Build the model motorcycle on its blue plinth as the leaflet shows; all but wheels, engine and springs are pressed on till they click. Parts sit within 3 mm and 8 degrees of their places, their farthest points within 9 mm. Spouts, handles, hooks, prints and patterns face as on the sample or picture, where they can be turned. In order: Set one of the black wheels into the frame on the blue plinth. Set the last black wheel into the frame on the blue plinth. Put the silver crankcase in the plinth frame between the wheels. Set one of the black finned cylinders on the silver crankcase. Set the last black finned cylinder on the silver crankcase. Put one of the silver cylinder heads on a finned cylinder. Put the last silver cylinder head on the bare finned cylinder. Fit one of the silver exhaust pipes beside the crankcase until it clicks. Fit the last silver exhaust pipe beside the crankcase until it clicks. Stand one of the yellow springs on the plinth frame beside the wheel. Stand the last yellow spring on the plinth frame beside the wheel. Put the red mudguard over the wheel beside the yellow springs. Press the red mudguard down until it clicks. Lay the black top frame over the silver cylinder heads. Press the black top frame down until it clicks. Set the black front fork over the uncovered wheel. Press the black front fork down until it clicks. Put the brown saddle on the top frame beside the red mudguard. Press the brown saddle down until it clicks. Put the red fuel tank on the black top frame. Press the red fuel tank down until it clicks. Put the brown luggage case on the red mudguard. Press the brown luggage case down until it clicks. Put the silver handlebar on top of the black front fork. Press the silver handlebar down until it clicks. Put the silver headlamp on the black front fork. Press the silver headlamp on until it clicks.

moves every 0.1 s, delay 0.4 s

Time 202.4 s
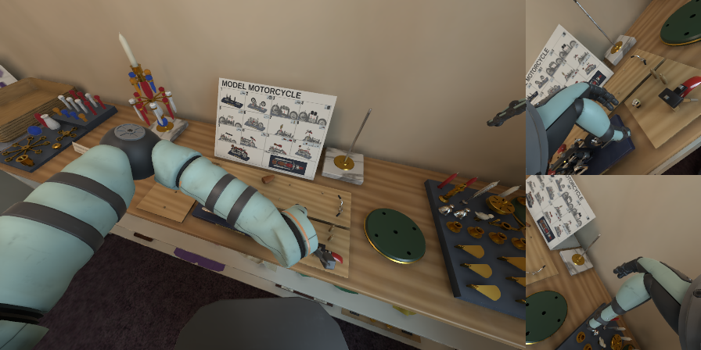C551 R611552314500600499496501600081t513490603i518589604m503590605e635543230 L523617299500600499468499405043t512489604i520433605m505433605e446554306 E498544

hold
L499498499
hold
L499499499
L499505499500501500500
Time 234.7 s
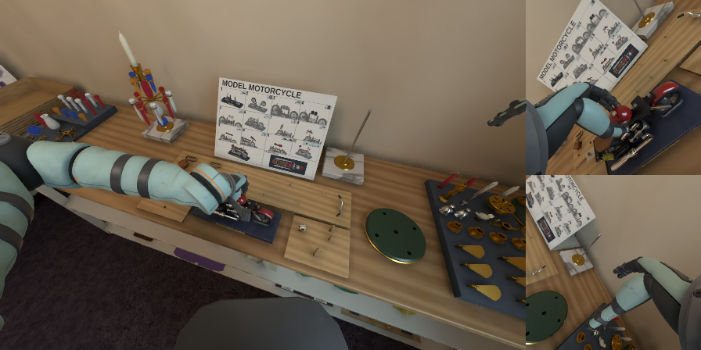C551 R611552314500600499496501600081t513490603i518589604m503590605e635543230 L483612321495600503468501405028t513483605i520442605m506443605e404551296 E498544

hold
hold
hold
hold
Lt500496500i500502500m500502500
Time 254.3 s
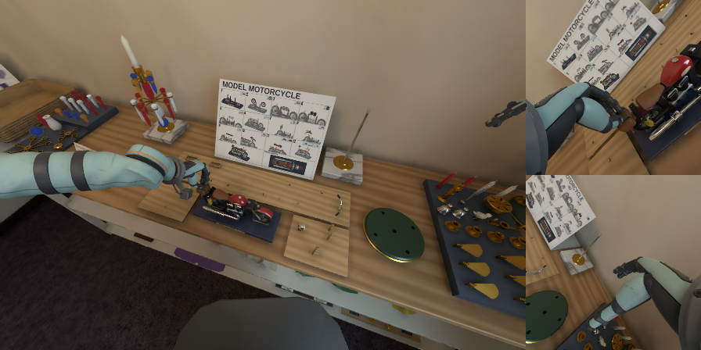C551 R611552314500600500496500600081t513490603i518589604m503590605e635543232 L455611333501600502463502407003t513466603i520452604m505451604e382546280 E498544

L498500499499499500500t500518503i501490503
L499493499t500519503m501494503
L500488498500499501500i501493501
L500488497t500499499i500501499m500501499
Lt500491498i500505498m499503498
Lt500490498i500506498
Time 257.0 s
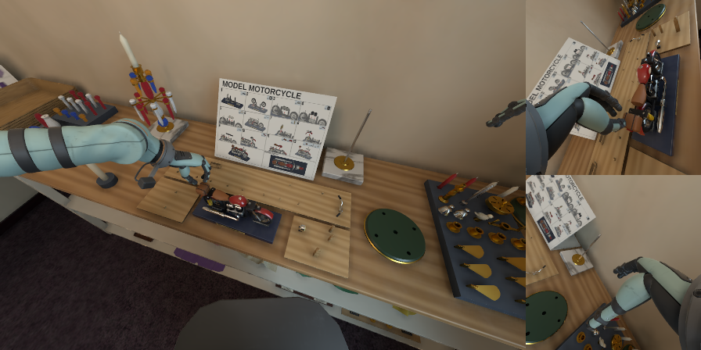C551 R611552314500600499496501600081t513490603i518589604m503590605e635543230 L455605331501600500413500451013t513474604i520448605m506448605e381539276 E498544

hold
B499497497
B495488488
B489475476
B484464464
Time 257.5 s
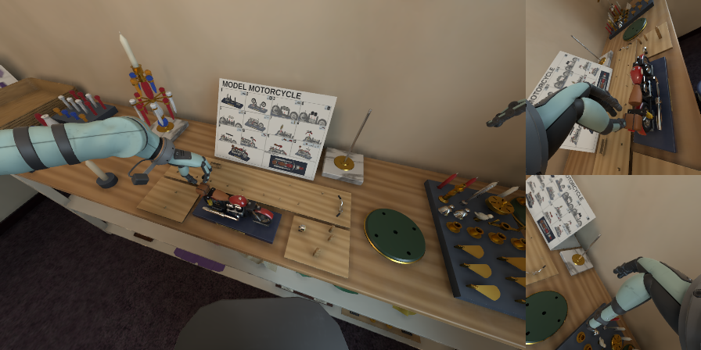C551 R611552314500600499496501600081t513490603i518589604m503590605e635543230 L455605331501600500407501463013t513474604i520448605m506448605e381541277 E498544

L509495496 B480455455
B476449449
B475446447
B476447447
B477451451
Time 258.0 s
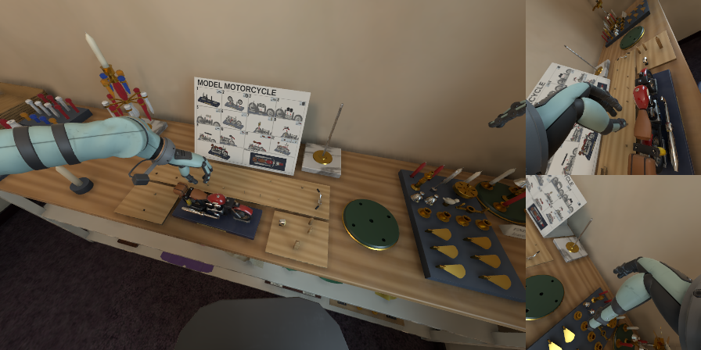C551 R612552313500600499496501600081t513490603i518589604m503590605e635544232 L457605330501600500407501463013t513474604i520448605m506448605e380540274 E498544

B481459458
B486469468
B491480480
hold
hold
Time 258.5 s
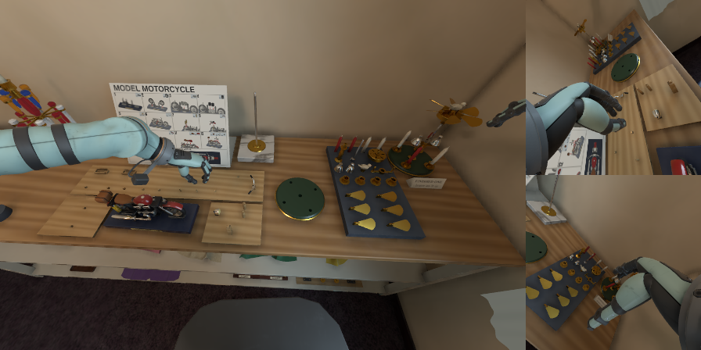C551 R610553314499600499496500600081t513490603i518589604m503590605e631543233 L455605331500600500407500463013t513474604i520448605m506448605e376541276 E498544

hold
hold
hold
hold
hold
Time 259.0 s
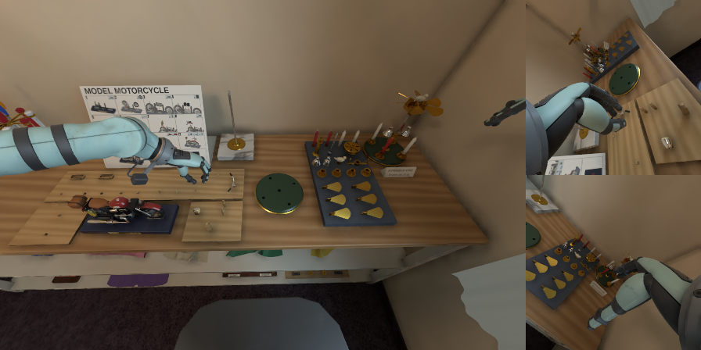C551 R610552314500600499496501600081t513490603i518589604m503590605e635543231 L455605331501600500407501462013t513473604i520448605m506448605e381541276 E498544

hold
hold
E503500
E521500
E551500
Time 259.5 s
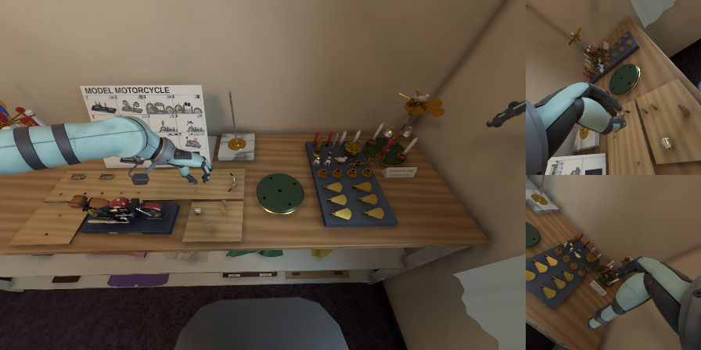C551 R611553314500600499496500600081t513490603i518589604m503590605e635543230 L455605331500600500407500463013t513473604i520448605m506448605e381541277 E498544

E582500
E600500
E598500
E575500
hold
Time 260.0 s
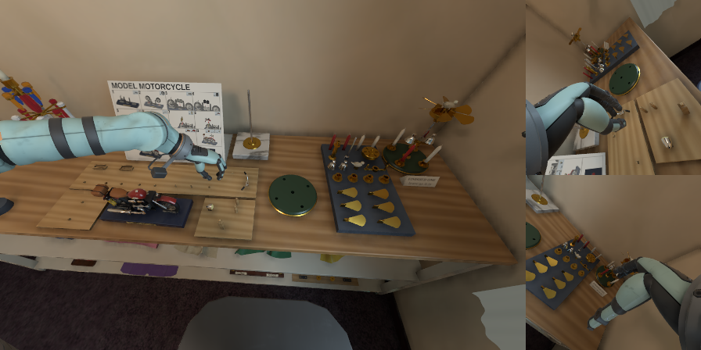C551 R621552299500600499509501600081t513490603i518589604m503590605e634543213 L469605336501600500403501474013t513473604i520448605m506448605e388541291 E505544

hold
hold
hold
hold
hold
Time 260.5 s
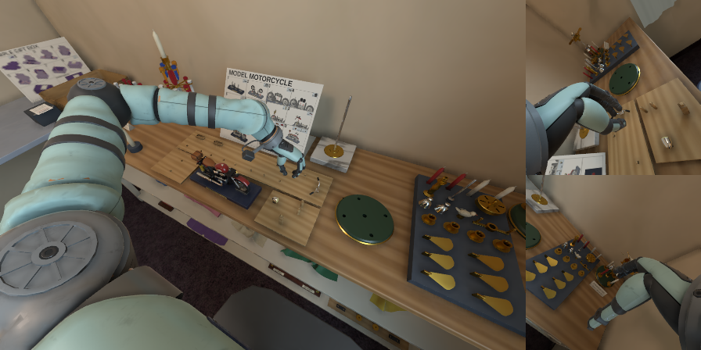C550 R639553245500600500548501588081t513490603i518589604m503590605e617544160 L514605339501600500401501516013t513473604i520448605m506448605e423541331 E529544

hold
L510509502500504501500t500505500i500495500m500495500
L523520506501509503500
L531527509501512504500
L535531510502513504500
L536533510503513504500
L535532510503513504500
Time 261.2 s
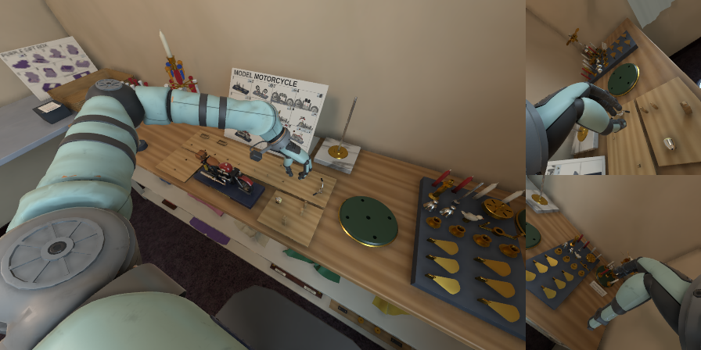C550 R639553243500600500549500587081t513490603i518589604m503590605e616544159 L519608340499600500402499521017t513476604i520446605m506446605e427543333 E530544

L530526508502512503500
L522520505502509502500
L511511503
hold
L499498500501501499500
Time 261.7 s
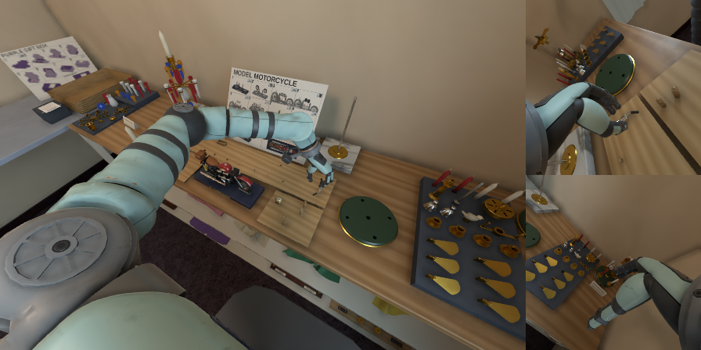C550 R639553243500600500549501587081t513490603i518589604m503590605e616544159 L537626346491600503411491544022t513478604i520443605m506443605e453558336 E530544

hold
L499499499500500500500
L499500499
L499506500
L499512500501500500500
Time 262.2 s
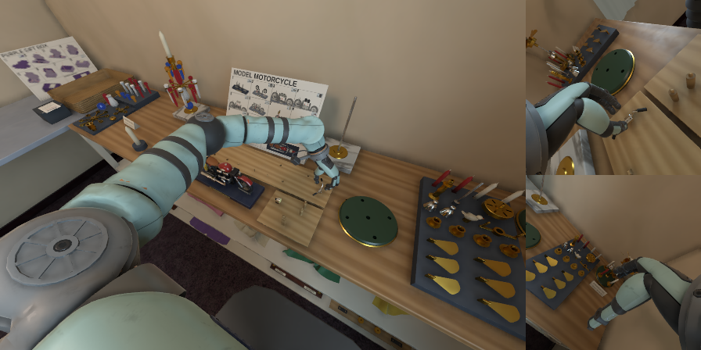C550 R639553243500600500549501587081t513490603i518589604m503590605e616544159 L542630347491599505414489550022t513478604i520443605m506443605e463563334 E530544

L499514500
L499514499
L499512499
L499508500e505503498
hold
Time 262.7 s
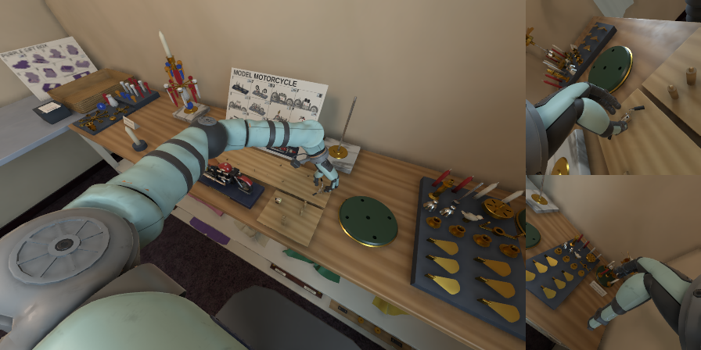C550 R639553243499600500549501587081t513490603i518589604m503590605e616544159 L542634347490599506414489550022t513478604i520443605m506443605e463565333 E530544

hold
Li499500501
hold
Lt500497500i500501500m500502500
Lt500495500i500505500m500505500
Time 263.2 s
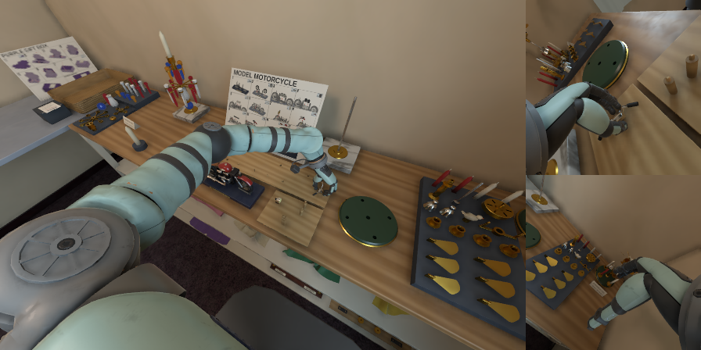C550 R639553243500600500549501587081t513490603i518589604m503590605e616544159 L542639347490599506414488550022t513478604i520444605m506444605e465568332 E530544

Lt500495500i500506500
L498500500t500496500m500505500
Lt500496500i500507499m500505500
Lt500498500i500507499m500505500
Lt500501500i500507500m500501500
Lt500497499i499501499m500501499
Lt501491498i499502499m500503499
